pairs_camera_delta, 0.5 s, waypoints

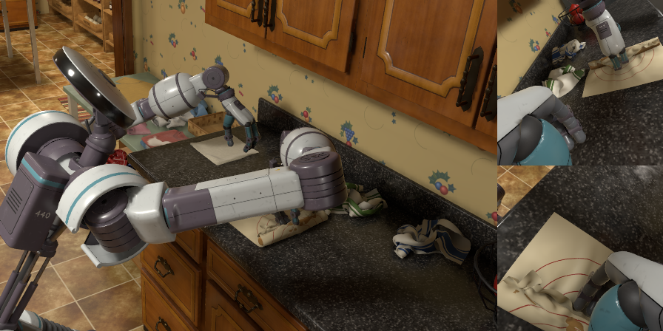R 128 171 1827, 29 96 0, -51 15 85, 40, tips 21 28 153, 30 87 155, 6 90 155. L -35 -76 2078, -6 88 47, -89 -27 38, 45, tips 21 -26 153, 30 -91 155, 6 -91 154. Base. Camera 1957, 6 -88 -47

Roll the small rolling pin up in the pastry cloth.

R: position x=+4 y=-6 z=-8 rotation rx=+12.4 ry=-3.7 rz=+8.1 grip=-1 thumb thumb_x=+0 thumb_y=+0 thumb_z=+0 index index_x=+0 index_y=+0 index_z=+0 middle middle_x=+0 middle_y=-3 middle_z=-1 | L: position x=+0 y=+0 z=-1 rotation rx=+0.1 ry=+0.0 rz=+0.0 grip=+1 thumb thumb_x=+0 thumb_y=+0 thumb_z=+0 index index_x=+0 index_y=+0 index_z=+0 middle middle_x=+0 middle_y=+0 middle_z=+0 | base forward=+0 left=+0 turn_left=+0.0
